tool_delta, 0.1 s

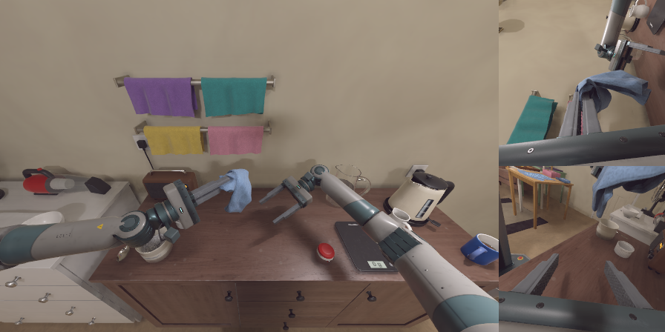R 79 536 445, -83 40 -39, -48 -14 87, 90. L -75 346 403, 78 -6 62, 20 96 -17, 4. Base. Head 0 35. Camera 801, 0 58 82, 100 0 0

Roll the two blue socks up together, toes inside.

R500495496498515506500 L509473511498510519499 B500500500 E499500
